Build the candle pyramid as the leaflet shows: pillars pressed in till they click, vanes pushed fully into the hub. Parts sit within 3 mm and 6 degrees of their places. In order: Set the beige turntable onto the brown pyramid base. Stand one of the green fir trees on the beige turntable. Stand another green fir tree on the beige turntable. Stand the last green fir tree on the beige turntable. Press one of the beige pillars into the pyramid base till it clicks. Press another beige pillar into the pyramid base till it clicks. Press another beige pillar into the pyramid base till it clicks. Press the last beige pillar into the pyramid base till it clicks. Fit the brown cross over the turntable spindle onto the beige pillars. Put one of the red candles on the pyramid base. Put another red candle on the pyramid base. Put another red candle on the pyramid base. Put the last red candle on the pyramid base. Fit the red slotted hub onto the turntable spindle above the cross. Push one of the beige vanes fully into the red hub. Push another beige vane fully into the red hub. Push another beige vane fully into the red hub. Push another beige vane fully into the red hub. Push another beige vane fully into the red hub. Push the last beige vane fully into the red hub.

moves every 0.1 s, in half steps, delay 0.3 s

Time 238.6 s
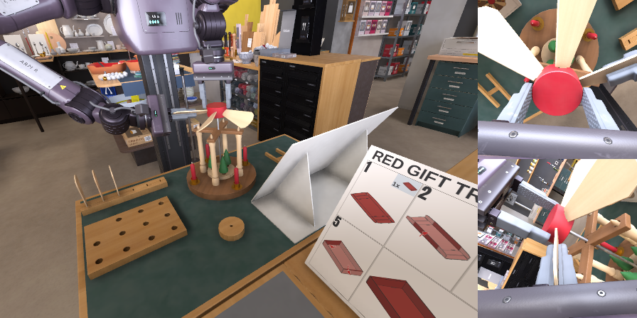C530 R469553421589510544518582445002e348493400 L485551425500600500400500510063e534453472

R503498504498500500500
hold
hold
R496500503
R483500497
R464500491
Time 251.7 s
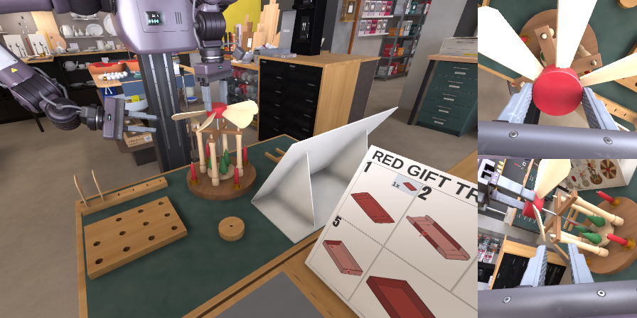C530 R438559409588536532487581443026e327476415 L485551424500600500445500417063e535454472

R442526481494506550500 L501500504500464500500
R442526481496506549500 L501500504500464500500
R444526480496506549500 L501500504500464500500
R444526480494506550500 L500500502498464500500
R442524481494506550500 L500500502498464500500e500500500
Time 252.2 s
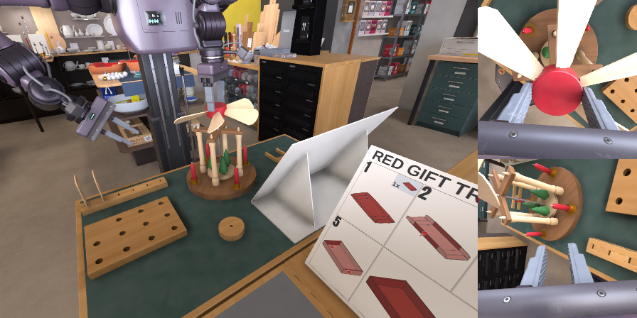C530 R422567402563574525449563441026e325472418 L485551425500600500473500404063e535453472

R440522481494506550500 L501500504500464500500e493486497
R440522481494506550500 L501500504500464500500e491486495
R442522481495506547500 L501500504500464500500
R444524480495506547500 L501500504500464500500
R451526483495504543500 L501500504500466500500
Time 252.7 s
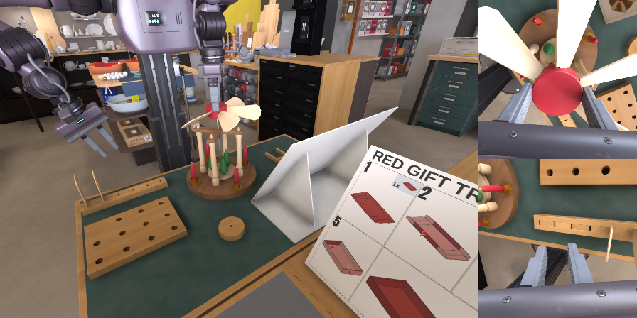C530 R407573397528594518425533442026e328475414 L485551425500600500505500400063e534453472

R473532494498502525500 L501500504500472500500
R492532501499502508500e524510482 L501500504500480500500
R499518504 L501500504500490500500
hold
hold
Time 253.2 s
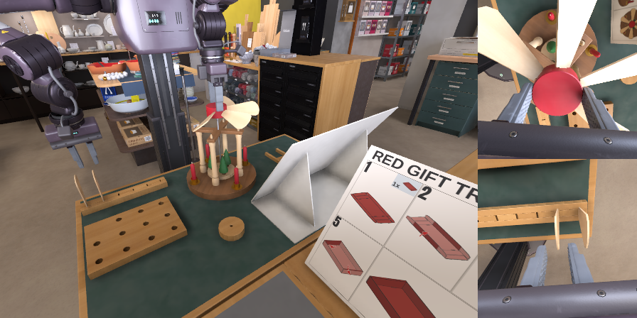C530 R393582392491598515416501445026e338480404 L485551425500600500538500408063e535454472

hold
hold
R502514502
R500532502
R501544504
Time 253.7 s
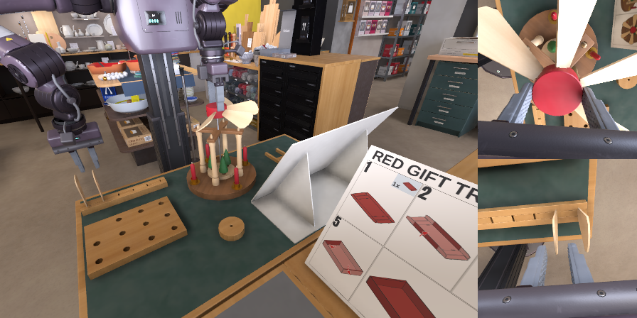C530 R393583392491599514416500446026e338480404 L485551425500600500541500409063e535454472

R501550504
R500554502
R500552502
R501542504
R500530502498500500500
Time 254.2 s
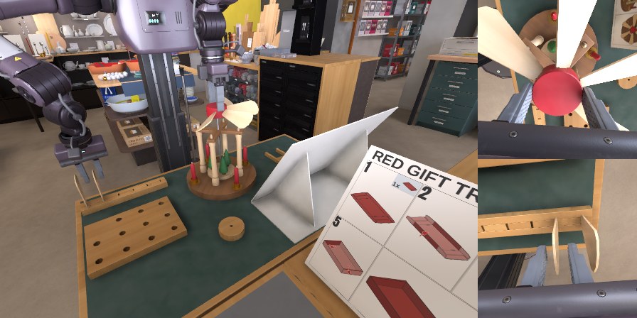C530 R393596392491598515416500446026e342485402 L485551425500600500541500409063e535454472

R500514502
hold
hold
R500498502500500500474
hold
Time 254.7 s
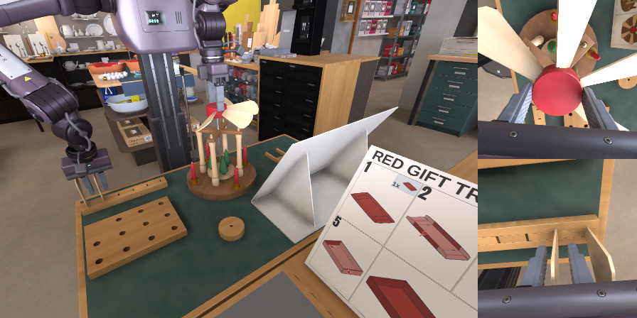C530 R393603392491599514416500446026e345489401 L485551425500600500541500409063e535454472

hold
R501498504
hold
hold
hold
hold
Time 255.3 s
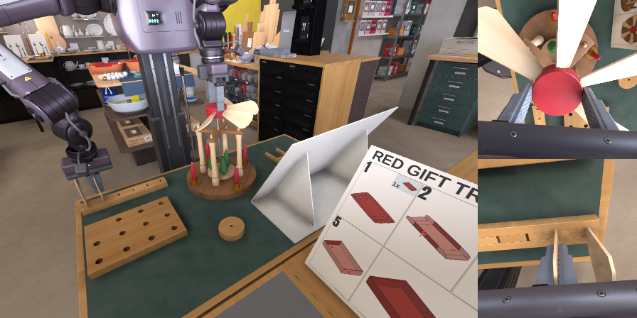C530 R393603392491599514416500446002e345489401 L485551425500600500541500409063e535454472

hold
hold
R498498502
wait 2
R500478502
R503458504
R515452508501498492500
R531452515503496479500
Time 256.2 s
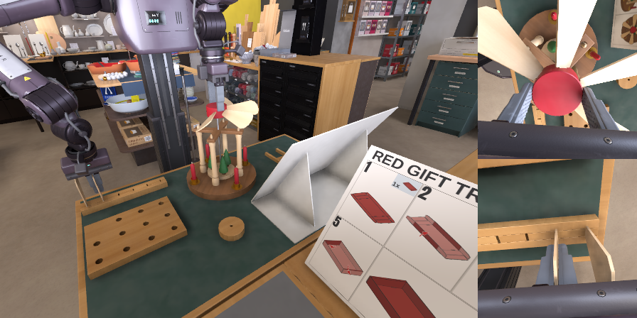C530 R393603392491599514416500446002e344488401 L485551425500600500541500409063e535454472

R550456523505494467500
R565460528507492456500
R571460529508492450500
R573458529508492450500
R574456531506492450500
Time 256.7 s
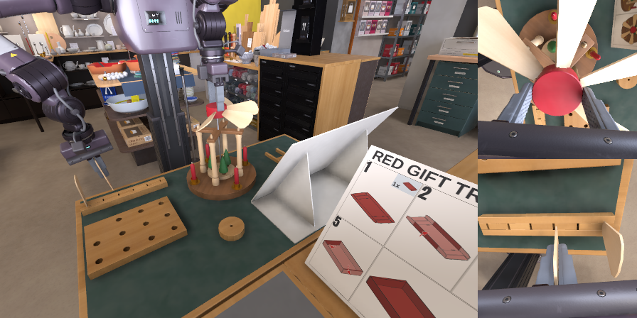C530 R402590395509598517420517443002e338483405 L485551425500600500541500409063e535454472

R572456531506492450500
R572456531508492450500
R570456532508492450500
R569454530506492450500
R567454530508492450500
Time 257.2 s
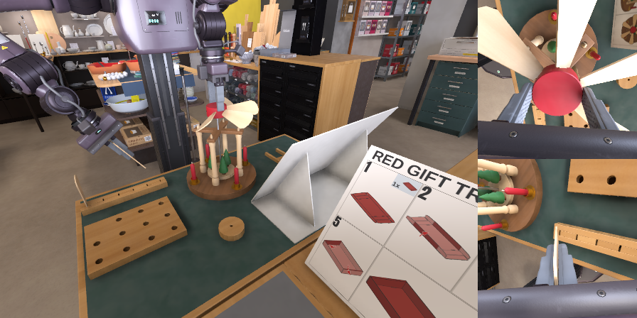C530 R424578404554580527445557439002e330478412 L485551425500600500541500409063e535454472

R568452532508492450500
R565452530506492450500
R564452533506492450500e525528480
R563452531506492450500
R561454529507492454500
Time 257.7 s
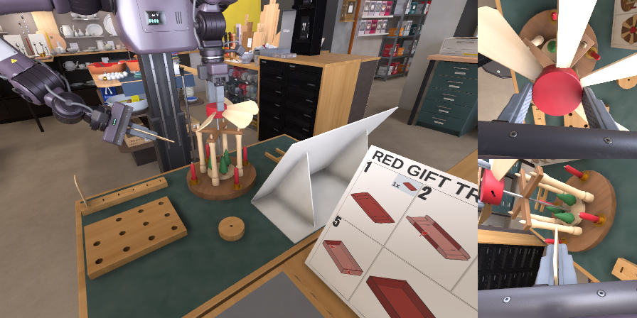C530 R443565411582545536483579441002e332482410 L485551425500600500541500409063e535454472

R557462530506494463500
R548478523503498477500
R535492517
R520496509500500500500
hold
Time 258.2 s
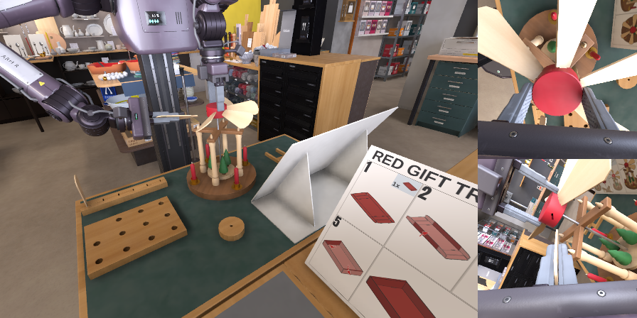C530 R459554418589511543517582445002e340492405 L485551425500600500541500409063e535454472

R500500502500500500500
hold
hold
R502496500500504498500
R504494497501506496500
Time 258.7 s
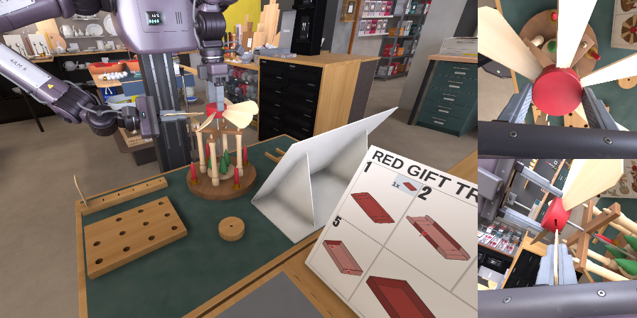C530 R461554419590510543517582445002e341493405 L485551425500600500541500409063e535454472

R504494497503508495500
R504494499501508496500
R506496501
R509498505
R511498506
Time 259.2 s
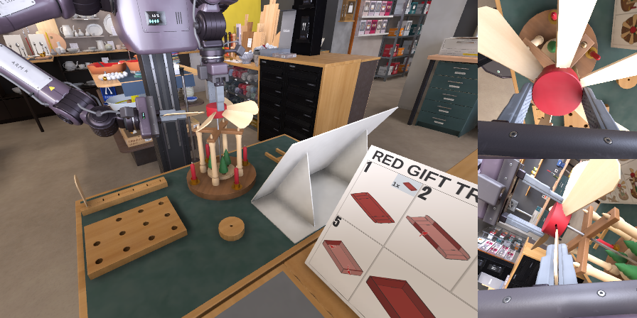C530 R462553418592507538517582445002e341494406 L485551425500600500541500409063e535454472

R511498508
R511498508
R513498508
R500498502 L501498504500500500500
hold
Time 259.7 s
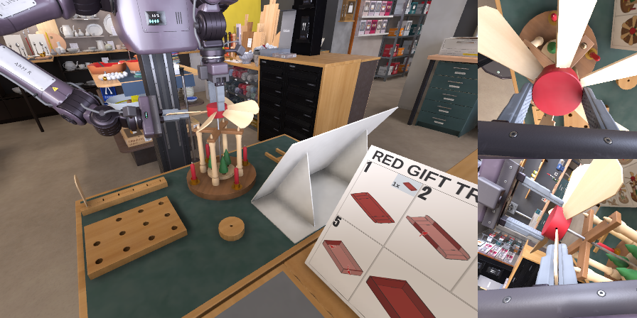C530 R464553418592507538517582445002e342495405 L485550425501600500541500409063e535454472

hold
hold
R499500504
hold
L500498502
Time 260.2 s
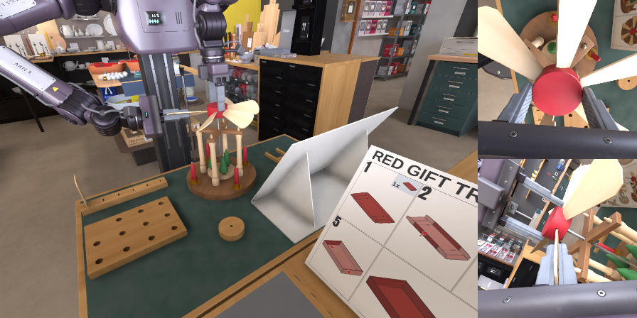C530 R464553418592506538517582445002e342495405 L485550425500600500541500409063e535454472

R492498501500500500500 L498500502
R486500500 L496500501e495490497
R484502502 Le496490499
R486502504
R492500503
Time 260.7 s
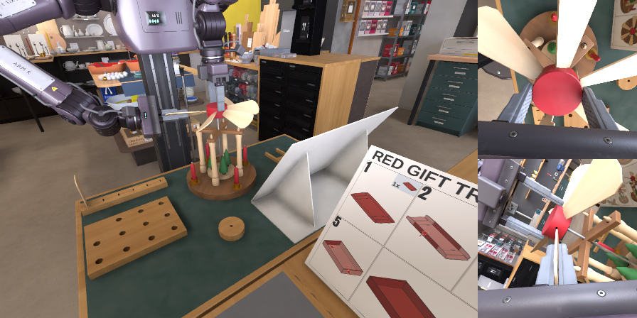C530 R463553418592506538517582445002e341494405 L485551425501600500541500409063e535454472

hold
hold
hold
R507498503
R510496502502500498500
R512496500
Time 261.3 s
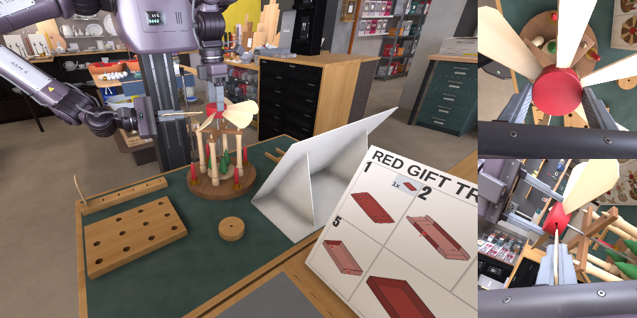C530 R460553418592506538517582445002e340493406 L485551425501600500541500409063e534453471

R510496502
R511498504
R511498506
R511498506
R513498508 L498498502498498502500
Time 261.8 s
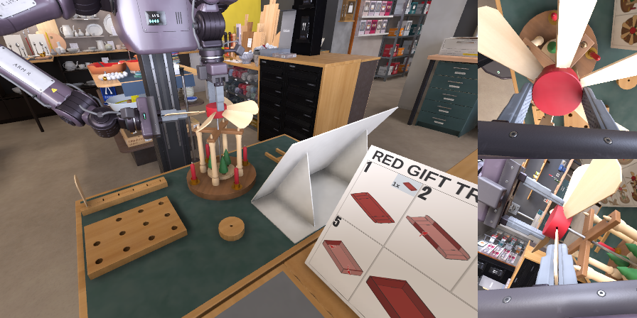C530 R463553418592505538518582446002e341495406 L485551425501600500541500409063e534453471

R500498502 L500500502500500500500
hold
hold
hold
hold
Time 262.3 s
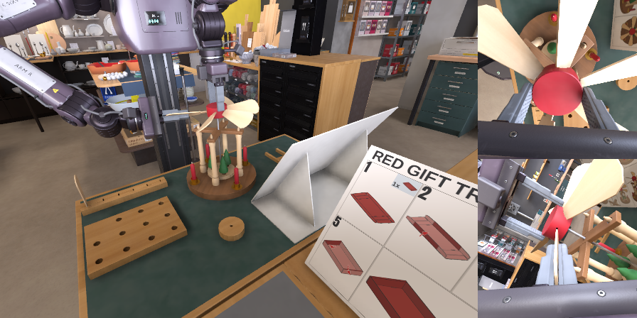C530 R464553418592505538518582446002e342495405 L485550425502600501541500409063e534453471

hold
hold
R501498504
R503498504
R505498505
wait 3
R503500506
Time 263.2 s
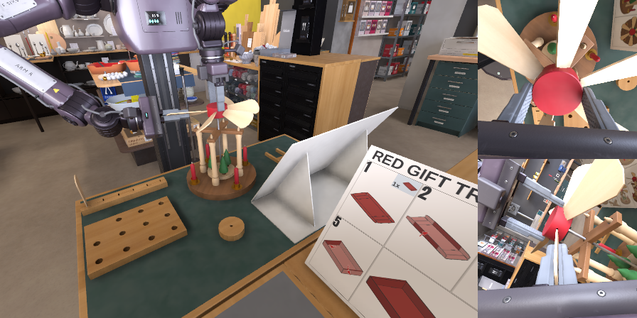C530 R464553418592505538518582446002e342495405 L485550425502600501541500409063e534453471

R505500505
R503500506
hold
R503498506
hold
R505498507
hold
R503498506
hold
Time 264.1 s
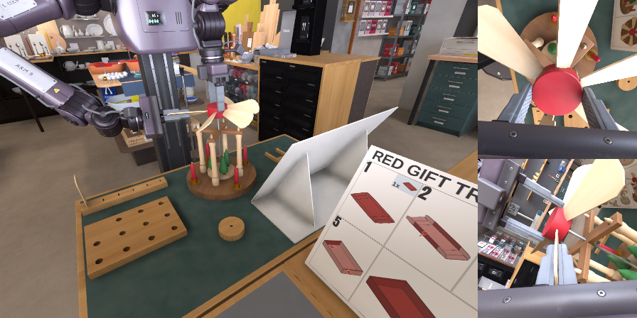C530 R464553418592505538518582446002e342496405 L485550425502600501541500409063e534453471

R503498504
R503498504500500500500
R505498505
hold
R503500504500500500500
R503500504
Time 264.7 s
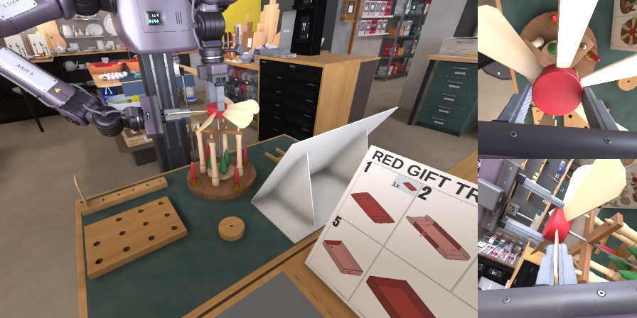C530 R465553419593505537517582446002e342496405 L485550425502600501541500409063e534453471

R505500503 L501498504
R505500503498502502500
hold
R503498504500500500500
hold
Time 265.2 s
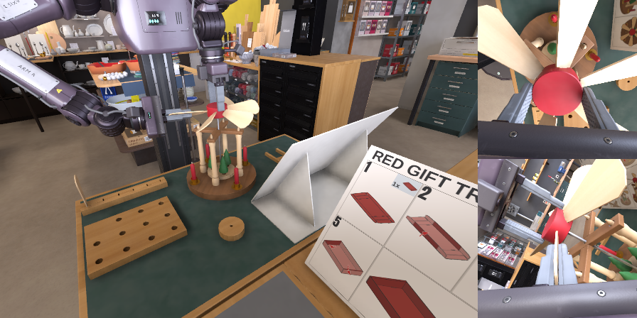C530 R466553419593505537517582446002e343496405 L485550425502600501541500409063e534453471

R505498503
hold
R505500505
hold
R503500504
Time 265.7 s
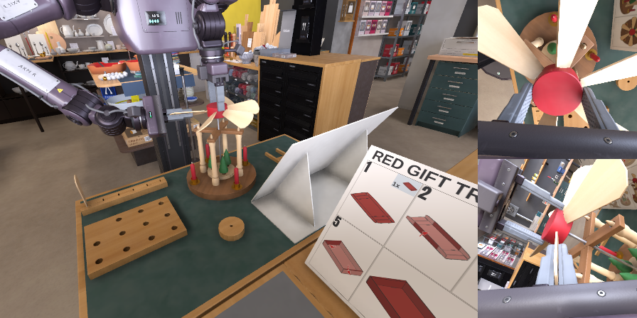C530 R467553419593505537517582446002e343496405 L485550425502600501541500409063e534453471

R503498504
R505498503500498500500
hold
R503500504
R503500506
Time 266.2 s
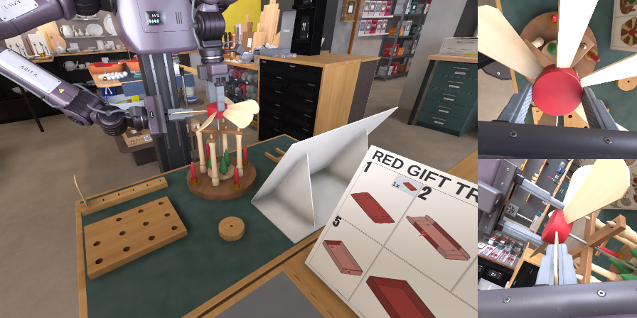C530 R468553419593505537517582446002e343497405 L485550425502600501541500409063e534453471

R503498506
R503498506
hold
R505500503
R505500505
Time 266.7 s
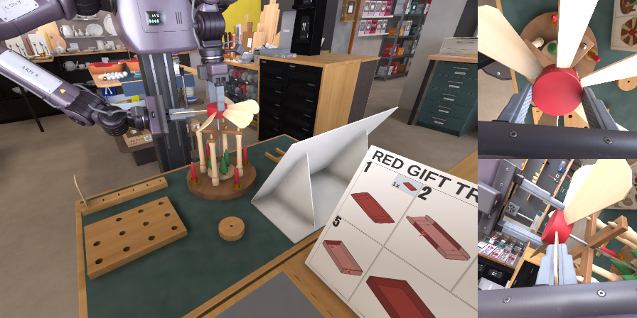C530 R468553419592505538518582446002e344497405 L485550425502600501541500409063e534453471

hold
R505498505
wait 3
R505498505500498498500
hold
R503498506500500500500
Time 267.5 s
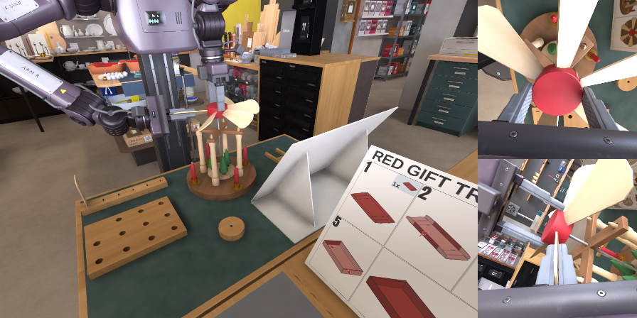C530 R469553420592505538518582446002e344498404 L485550425502600501541500409063e534453471

hold
hold
R501498504
hold
hold
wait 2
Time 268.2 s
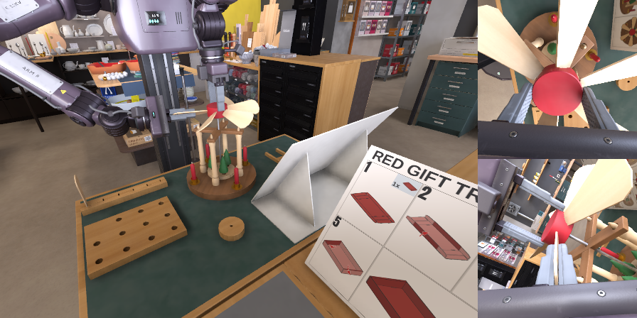C530 R469553420592504538518582446002e345498404 L485550425502600501541500409063e534453471

R503498504
R507498505
R509498507
hold
hold
R509498507500500500518
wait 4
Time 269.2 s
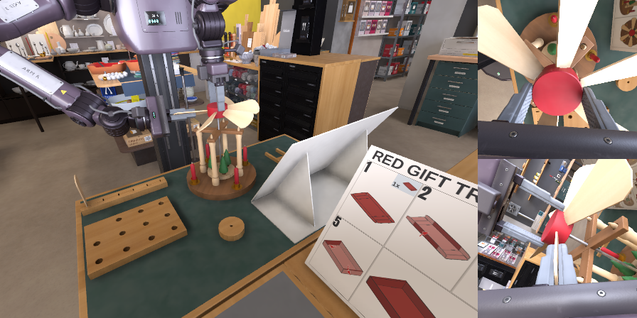C530 R469553420592504538518582446002e345498404 L485550425502600501541500409063e534453471

hold
R488500498
R469500493
R447500486
R426500477
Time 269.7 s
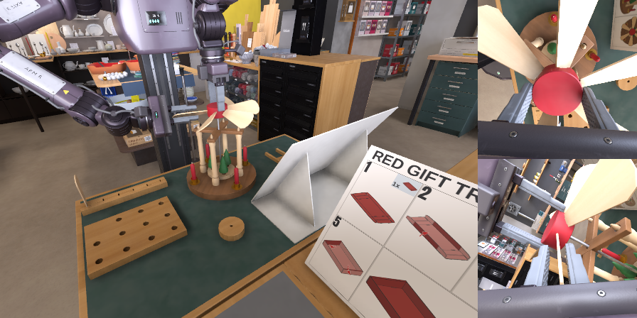C530 R469553420592504538518582446020e345498404 L485550425501600501541500409063e534453471

R413504473499500506506
R413510471497502517500
R423516472496504529500
R433524474494504541500
R439530473493506548500 L503498504500494500500
